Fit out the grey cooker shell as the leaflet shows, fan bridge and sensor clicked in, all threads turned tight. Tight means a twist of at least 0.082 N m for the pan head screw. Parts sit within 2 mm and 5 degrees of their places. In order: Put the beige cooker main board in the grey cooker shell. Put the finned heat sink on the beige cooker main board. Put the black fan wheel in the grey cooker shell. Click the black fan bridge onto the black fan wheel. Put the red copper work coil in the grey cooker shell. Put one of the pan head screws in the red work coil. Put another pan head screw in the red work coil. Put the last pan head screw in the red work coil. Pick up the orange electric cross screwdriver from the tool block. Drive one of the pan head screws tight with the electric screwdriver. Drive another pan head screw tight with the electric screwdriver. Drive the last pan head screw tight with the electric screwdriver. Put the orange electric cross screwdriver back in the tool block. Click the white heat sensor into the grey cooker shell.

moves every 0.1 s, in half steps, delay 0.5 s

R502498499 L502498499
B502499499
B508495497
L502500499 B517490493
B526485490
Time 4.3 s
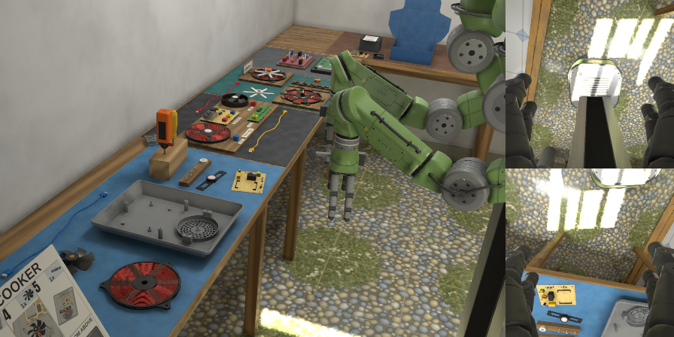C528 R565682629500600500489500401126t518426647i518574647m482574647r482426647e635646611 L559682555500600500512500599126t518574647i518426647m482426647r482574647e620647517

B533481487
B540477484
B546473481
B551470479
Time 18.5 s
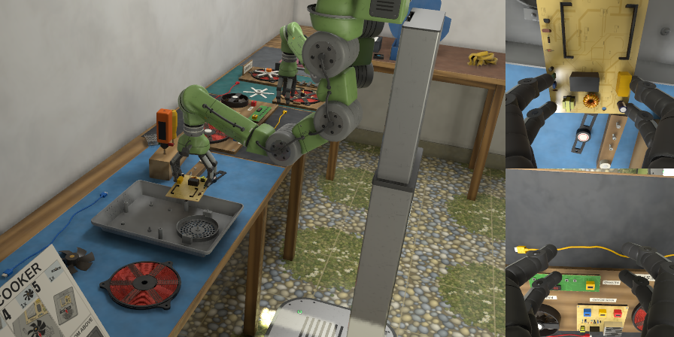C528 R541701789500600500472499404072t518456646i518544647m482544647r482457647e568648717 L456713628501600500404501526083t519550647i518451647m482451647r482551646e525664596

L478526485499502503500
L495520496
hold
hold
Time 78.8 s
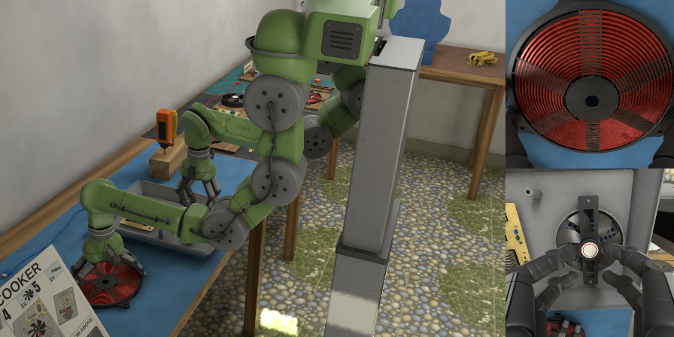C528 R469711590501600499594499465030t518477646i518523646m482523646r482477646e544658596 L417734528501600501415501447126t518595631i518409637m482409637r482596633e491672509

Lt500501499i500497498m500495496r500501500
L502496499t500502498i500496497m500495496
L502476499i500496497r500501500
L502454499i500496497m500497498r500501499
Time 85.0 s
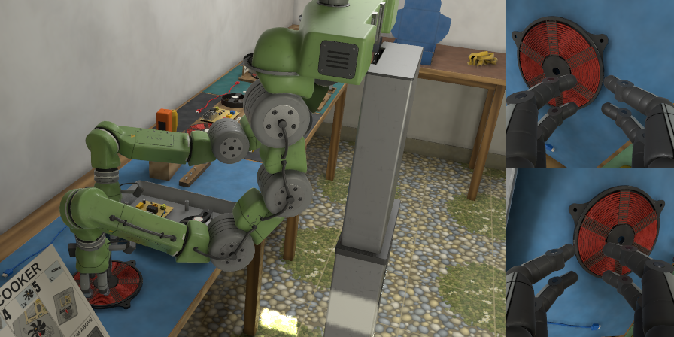C528 R415714549503596471508471405030t518477646i518523646m482523646r482477646e488658584 L419714506497596529509529405030t518523647i518477646m482478646r482523646e493679500

R503536501 L504536503
R503522501 L503522501
R503508501
hold
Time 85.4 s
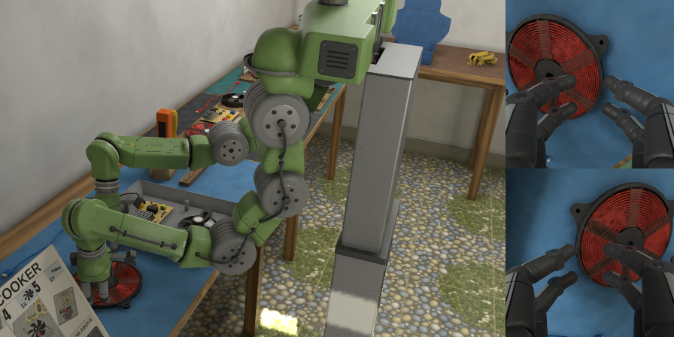C528 R415724548503596471509471405030t518477646i518523646m482523646r482477646e488660583 L419724508498596529509529405030t518523647i518477646m482478646r482523646e494682501

L503500501
hold
R503500496t500500501 L503500505
R504500491 L501500511
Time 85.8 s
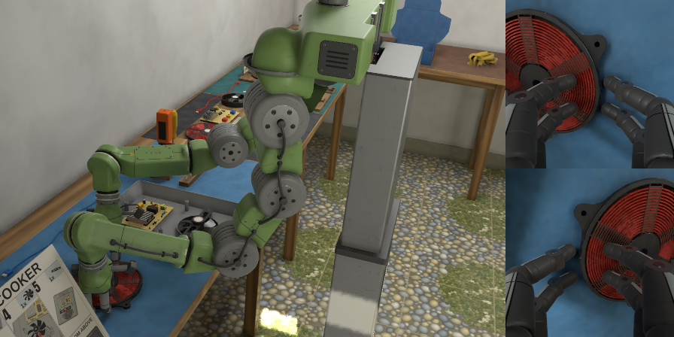C528 R415729548503596471509471405030t518477646i518523646m482523646r482477646e488661583 L419729508498596529509529405029t518523646i518477646m482478646r482523646e495683501

R505500488498500501500 L501500515
R505500488 L501500515
R503500489 L502500512
R503500492 L503500510
R503502492 L503502510
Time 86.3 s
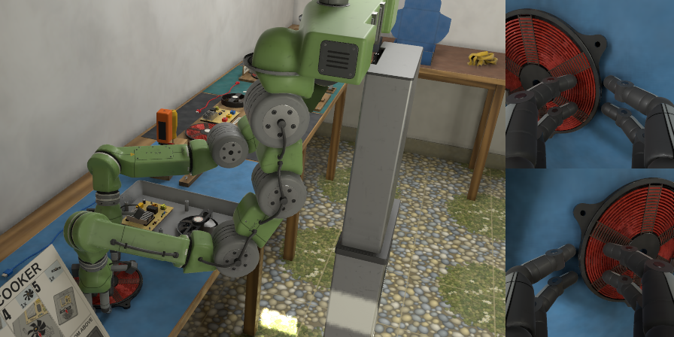C528 R415729547503596471509471405030t518477647i518523646m482523646r482477646e488661583 L419729509498596529509529405030t518523646i518477646m482478646r482523646e495683501

R503502494r500502500 Lt500495499i500506499m500505499r500492498
R504494495t500503499r500503500 L503496505t500488497i500514496m500513496r500484495
R503484496t500504499r500504500 L503484505t500482494i500522492m500522492r500475491
R503468496r500505499 L501466506t500482494i500519492m500519492r500475491
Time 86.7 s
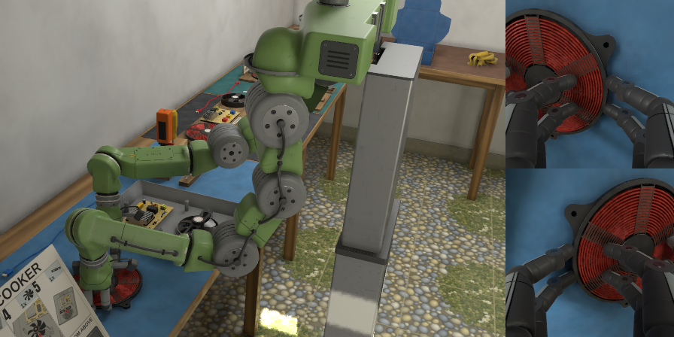C528 R415729545503596471509471405032t518475647i518523646m482523646r482475647e488660582 L418729510497596528509528405032t518525647i518477646m482478646r482525647e495683501

R504452495t500507498i500497499m500497499r500508498 L502452508t500488497i500508498m500508498r500483495
R505444493t500514496i500488497m500488497r500518495 L505446509t500494498i500496503m500495503r500490497
R504440491t500522493i500477492m500477492r500529490 L505444509t500498500i500490506m500489506r500495499
R504446491t500530488i500469485m500469485r500540482 L505450509t500499499i500488505m500489505r500497499
